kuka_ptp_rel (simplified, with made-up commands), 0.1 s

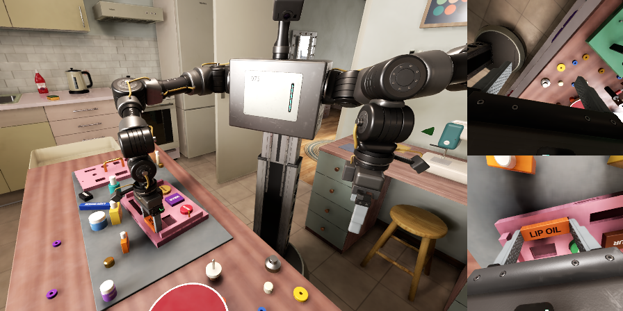R joints 86 27 -110 86 -68 -1 -13, 551 -239 888, -1 0 -100, -32 -95 0, 79. L joints 117 48 -115 121 -77 13 70, 451 330 1083, 0 0 -100, 100 0 0, 110. Torso joints 812. Base. Camera 947 266 1413, -80 -41 -43, -46 89 2

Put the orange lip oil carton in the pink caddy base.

R: GRIP(89.0)
